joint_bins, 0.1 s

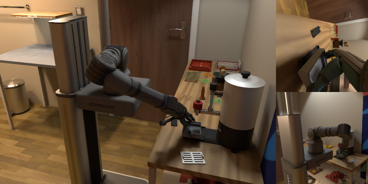R joints 85 79 58 125 133 -16 68, 423 -6 50, 57 3 -82, -6 100 0, 81, tips 13 -16 100, 18 94 101, 4 92 104. Torso joints 580. Base. Camera 475 -962 661, -28 86 -42, 95 30 -1

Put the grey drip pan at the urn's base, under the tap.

120 125 125 126 129 134 132 255 128 128 128 128 128 128 128 128 128 128 128 128 128
